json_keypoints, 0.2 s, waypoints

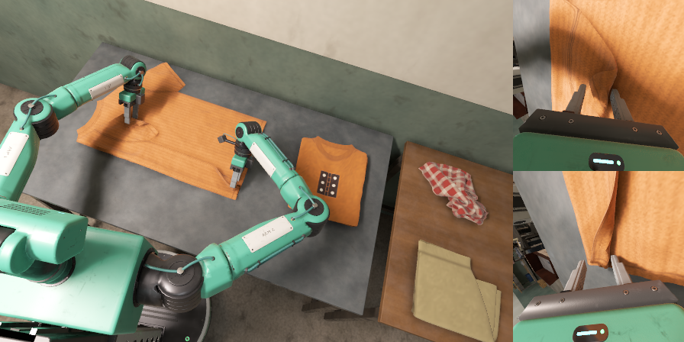R 491 -309 39, -58 10 -81, 80 -13 -58, 46. L 681 152 40, -51 9 -86, 84 -14 -52, 46. Base. Camera 8 -374 1175, 43 -1 -90, 16 -98 8
{"right": {"points": [560.6, -320.7, 136.3, 465.0, -304.8, 58.3, 518.0, -313.5, 19.6]}, "left": {"points": [742.6, 140.3, 142.8, 709.2, 147.1, 23.1, 653.8, 156.2, 57.1]}, "base": [0.0, 0.0, 0.000]}

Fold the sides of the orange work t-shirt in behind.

{"right": {"points": [581.9, -327.0, 156.4, 484.5, -311.1, 79.6, 541.1, -320.5, 38.3]}, "left": {"points": [763.3, 134.1, 163.2, 733.3, 139.9, 41.7, 672.4, 150.1, 78.5]}}
